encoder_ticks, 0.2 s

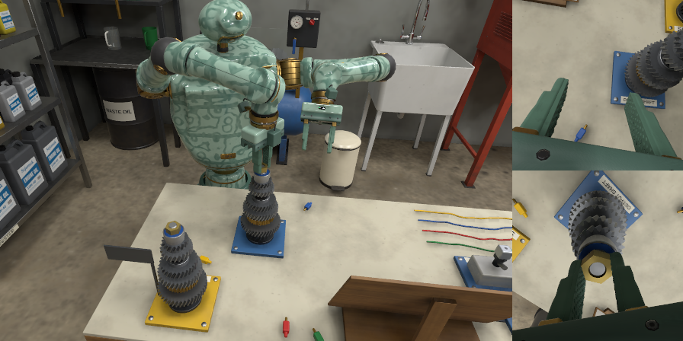R joints 137 -10 -126 56 -68 98 162, 556 45 1042, 0 0 -100, -62 78 0, 26. L joints 126 67 -96 133 101 -79 -110, 497 214 1044, 59 -25 -77, -39 -92 -1, 58. Torso joints 238. Base. Camera 1275 -117 1534, -81 16 -57, 19 98 1
3603,1933,615,2682,1273,3157,3891,26,3479,2807,952,3562,3196,1150,802,58,238,0,0,2048

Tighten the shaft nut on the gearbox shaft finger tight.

3604,1935,616,2689,1272,3148,3898,0,3479,2807,952,3562,3196,1150,801,58,238,0,0,2048
